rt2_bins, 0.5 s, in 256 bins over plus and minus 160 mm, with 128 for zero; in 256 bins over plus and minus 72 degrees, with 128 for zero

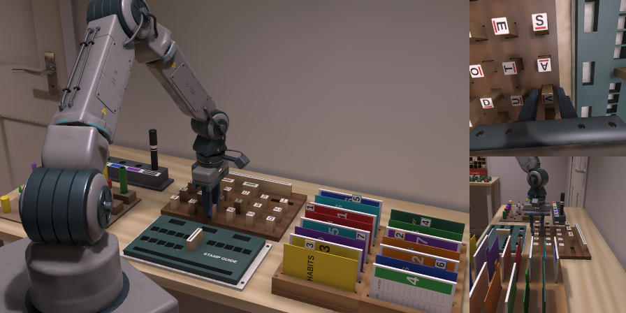R 530 209 841, 0 0 -100, -92 -39 0, 31. Base. Camera -271 -719 1532, 63 66 -41, 73 -69 1

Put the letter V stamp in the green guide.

0 128 127 125 128 128 128 232 128 128 128
